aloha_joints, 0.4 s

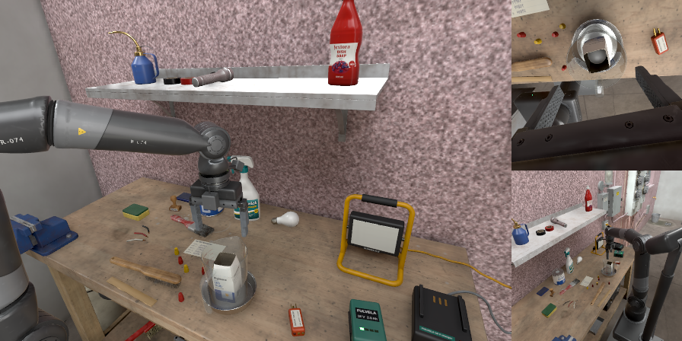R joints -3 0 -38 107 0 73 -47, 405 -250 236, 0 0 -100, 20 -98 0, 110. Camera -45 -604 635, 80 44 -41, 46 -89 -5
[-0.046, 0.003, -0.658, 1.870, -0.002, 1.271, -0.812, 1.00]

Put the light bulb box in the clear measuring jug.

done
